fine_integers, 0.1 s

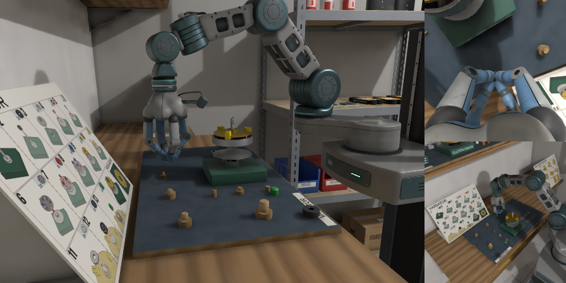R 624 -51 936, 0 0 -100, 96 26 0, 7, tips 0 -14 156, 13 0 156, 0 12 156, -13 0 156. Base. Camera 693 725 1154, -23 -94 -24, -97 24 -2
62381,-5124,93600,19070,24953,40,706,0,-1402,15618,1269,0,15623,0,1205,15599,-1333,0,15612,0,0,0

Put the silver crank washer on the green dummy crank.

58506,-4467,98175,19083,24963,21,0,0,-302,15020,-481,0,14573,0,-545,14549,417,0,14563,7,0,-4
